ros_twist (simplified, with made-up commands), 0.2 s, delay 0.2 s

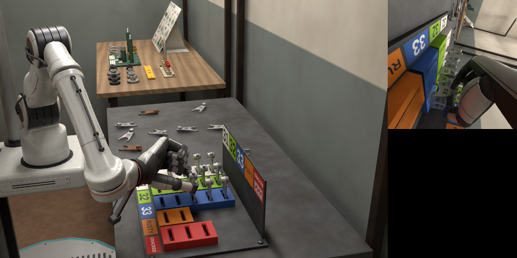R 492 -417 86, 92 5 -39, -1 99 10, 9, tips 24 42 155, 26 80 157, 9 64 89, -15 61 80, -31 60 72. Base. Camera 290 -1461 665, 17 91 -38, 98 -20 -2

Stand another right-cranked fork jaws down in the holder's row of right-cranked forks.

twist: {linear: {x: -0.002, y: 0.002, z: -0.026}, angular: {x: 0.00, y: 0.00, z: 0.00}}
gripper: {position: 0.000}
thumb: {thumb_x: 0.000, thumb_y: 0.000, thumb_z: 0.000}
index: {index_x: 0.000, index_y: 0.000, index_z: 0.000}
middle: {middle_x: 0.000, middle_y: 0.000, middle_z: 0.000}
ring: {ring_x: 0.000, ring_y: 0.000, ring_z: 0.000}
little: {little_x: 0.000, little_y: 0.000, little_z: 0.000}
cmd_vel: {linear: {x: 0.000, y: 0.000}, angular: {z: 0.00}}
